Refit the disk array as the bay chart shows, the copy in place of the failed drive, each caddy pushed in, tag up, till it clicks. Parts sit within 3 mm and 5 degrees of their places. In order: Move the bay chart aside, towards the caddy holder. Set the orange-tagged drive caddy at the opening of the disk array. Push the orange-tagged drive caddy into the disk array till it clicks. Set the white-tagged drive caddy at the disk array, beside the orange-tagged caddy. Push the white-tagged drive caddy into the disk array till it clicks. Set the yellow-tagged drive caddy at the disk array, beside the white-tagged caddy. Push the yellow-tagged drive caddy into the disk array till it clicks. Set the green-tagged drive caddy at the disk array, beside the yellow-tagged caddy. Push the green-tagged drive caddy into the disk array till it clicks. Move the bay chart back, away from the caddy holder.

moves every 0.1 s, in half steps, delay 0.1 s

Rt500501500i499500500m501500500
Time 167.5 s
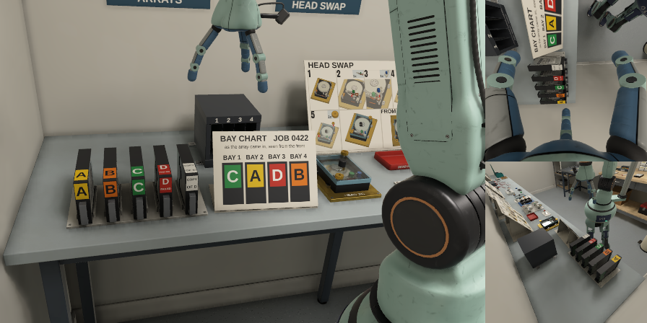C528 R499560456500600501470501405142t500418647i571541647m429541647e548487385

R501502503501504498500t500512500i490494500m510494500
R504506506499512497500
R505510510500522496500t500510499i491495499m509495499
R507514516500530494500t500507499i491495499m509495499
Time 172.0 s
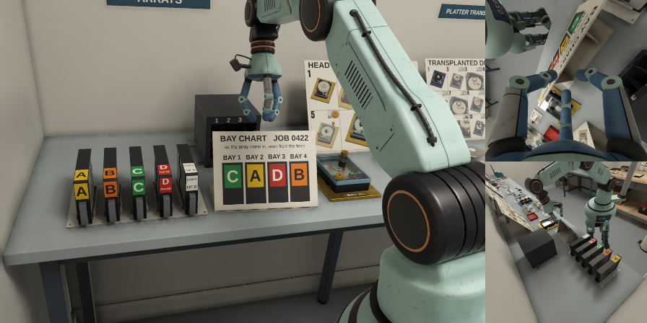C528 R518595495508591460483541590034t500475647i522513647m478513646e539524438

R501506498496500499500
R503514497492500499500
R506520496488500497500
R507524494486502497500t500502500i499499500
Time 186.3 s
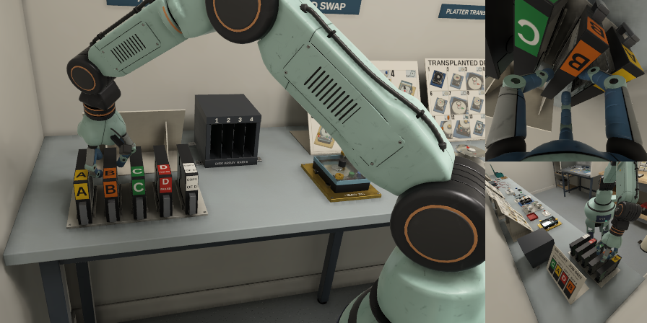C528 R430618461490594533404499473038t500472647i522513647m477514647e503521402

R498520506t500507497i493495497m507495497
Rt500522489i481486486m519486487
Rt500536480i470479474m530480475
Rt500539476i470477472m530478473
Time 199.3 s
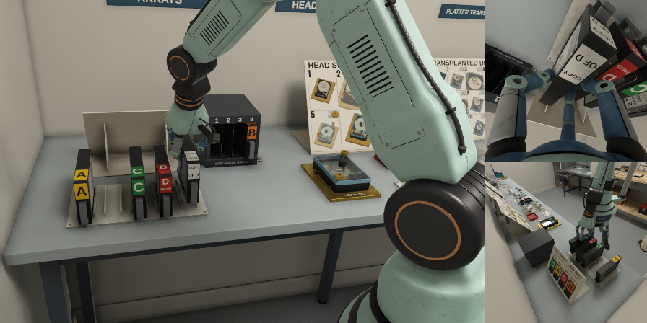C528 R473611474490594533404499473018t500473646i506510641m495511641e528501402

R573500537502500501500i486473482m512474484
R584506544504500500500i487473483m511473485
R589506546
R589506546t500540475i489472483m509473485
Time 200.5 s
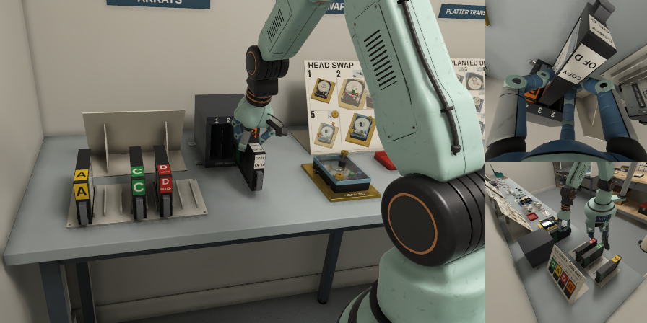C528 R509615496490593535404500473018t500472646i506509641m494510641e539500412

R500496500502502501500t500541474i491472485
R497496507501502503500
R494498515
R493498519499500502500
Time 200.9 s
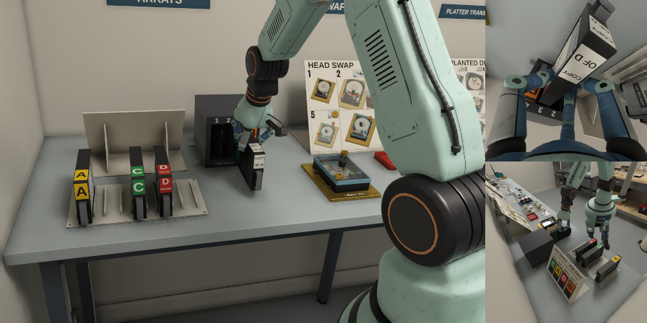C528 R509615497489593536404499474018t500472646i506510642m494510641e539501413

R493496519
R495496517
R495498517
R493496523t500542473i492472485m506472487
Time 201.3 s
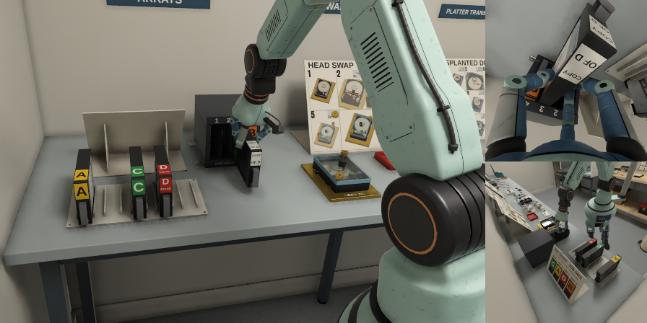C528 R508616501489593535404498474018t500472646i506509642m494510641e539503416

R491496529
R491502535
R492498531
R495496517
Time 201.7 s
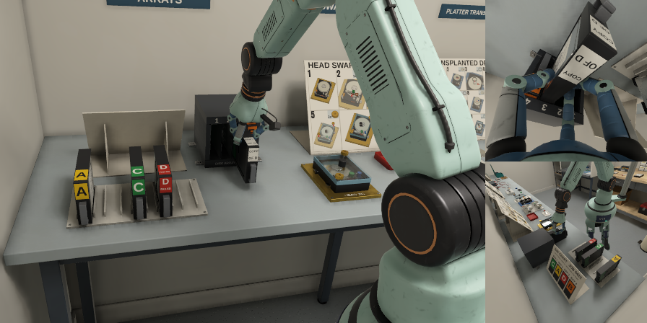C528 R506616508489593535404498474018t500472646i506509642m494509642e537507420

hold
hold
hold
R500500500t500524489i493487493m505487494
Rt500500501i499500500m501500500
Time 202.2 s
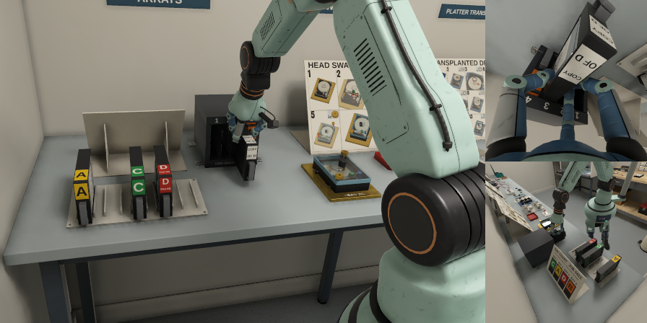C528 R505616509489593536404498474018t500472646i506510642m494510642e537507421

Rt500498500i502501500m498501500
Rt500496500i504502500m496502500
Rt500495499i512504502m487505502
Rt500495499i517506503m482506503
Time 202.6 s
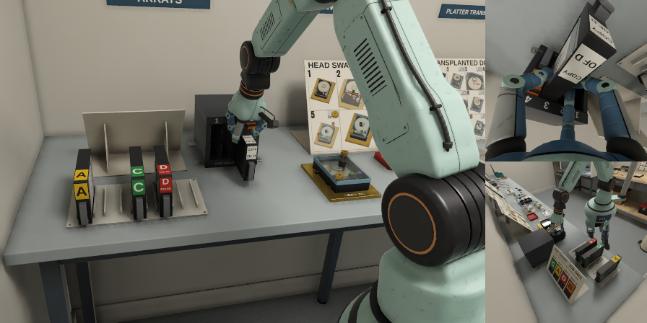C528 R505616509489593536404498474028t500467647i511512642m490512642e537507421

Rt500498500i515504504m485503504
Rt500504500i509501502
R500488494i504500501
R503468488i502500501m498500501
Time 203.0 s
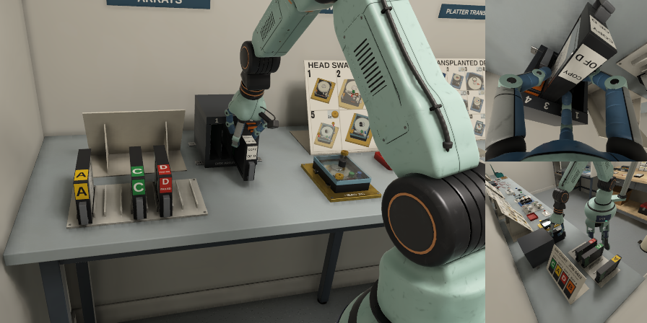C528 R505615509489593535404498474044t500468646i525515646m475515646e538507420

R510454476t500510500i491494500m509494500
R518452460t500499500i491494500
R526466444498500499500t500498500i490494500m510493500
R534482430497500497500t500505499i496498498m504497498
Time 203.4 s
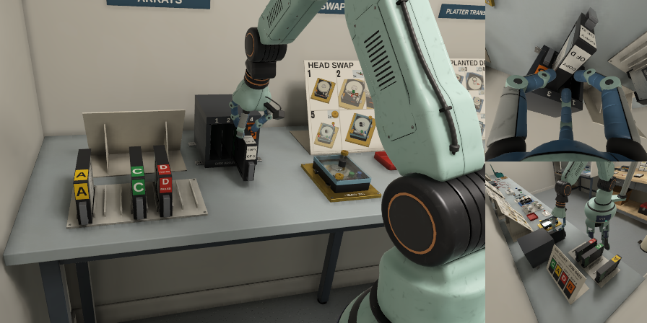C528 R510605498489593535404498474030t500469647i516510646m484509647e541499411

R539496423495500496500t500520494i485491491m515491491
R539506423t500509500i497498500m503499500
R533524433496498499500t500507502i501500503
R521548452t500498503i504502505
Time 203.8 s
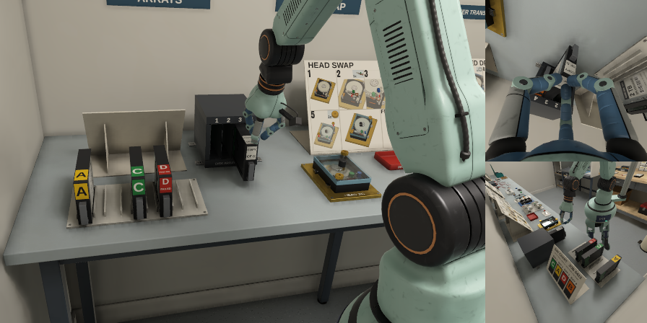C528 R517607484490594533404499473013t500482646i511507645m489506645e545493401

R510560476t500503501i502501502m498501502
R500554500t500511494i485491491m514492492
R495536517t500502500i500500499m499500501
R491518529i503502501
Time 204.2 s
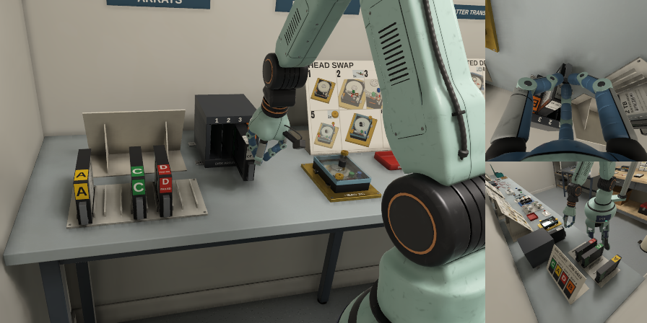C528 R518618483490594533404499473001t500490644i507503643m493504643e543496406

R488506542
R484500558504500500500i503502502m495502502
R480502574508502501500m494502502
R476502583509502504500m494502502
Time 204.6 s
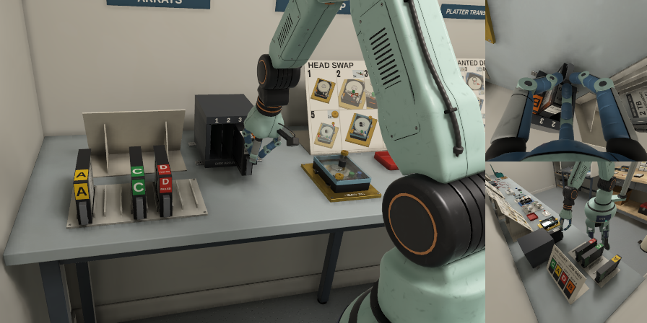C528 R515619494490593535404500473012t500485647i513508646m490507646e541500413

R475498585509500504500m494501501
R476498583510500502500
R479500569508500501500m496500501
R485500548m497500501
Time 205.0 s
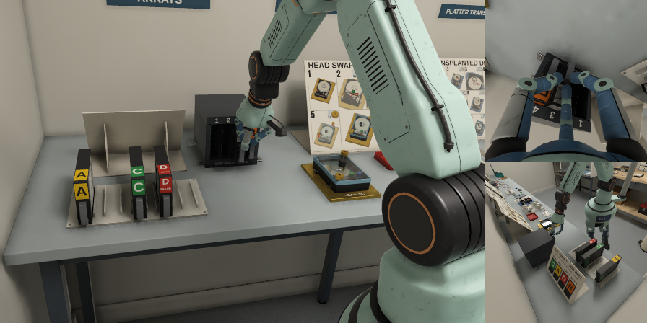C528 R510619511489591541404500473013t500485647i513508647m489508646e538508422

R491500535
R491500535m489501504
R490504537m482501507
R488506541m475502509
